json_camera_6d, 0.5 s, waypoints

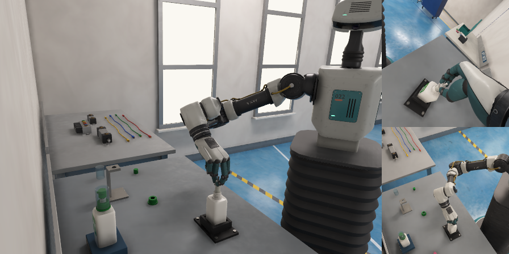R 84 166 828, 2 98 21, 60 16 -78, 7, tips 16 34 124, 24 56 125, 6 56 125, -10 43 56, -22 42 51. Base. Camera 1375, 2 -96 -28
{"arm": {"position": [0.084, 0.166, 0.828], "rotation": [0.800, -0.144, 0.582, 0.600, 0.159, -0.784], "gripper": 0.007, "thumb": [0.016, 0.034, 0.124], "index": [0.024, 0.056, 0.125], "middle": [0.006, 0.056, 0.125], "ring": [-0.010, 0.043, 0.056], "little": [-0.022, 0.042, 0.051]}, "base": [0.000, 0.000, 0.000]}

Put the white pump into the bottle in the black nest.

{"arm": {"position": [0.084, 0.190, 0.834], "rotation": [0.800, -0.143, 0.583, 0.600, 0.160, -0.784], "gripper": 0.000, "thumb": [0.016, 0.042, 0.122], "index": [0.023, 0.050, 0.123], "middle": [0.006, 0.053, 0.124], "ring": [-0.011, 0.042, 0.056], "little": [-0.022, 0.042, 0.051]}, "base": [0.000, 0.000, 0.000]}
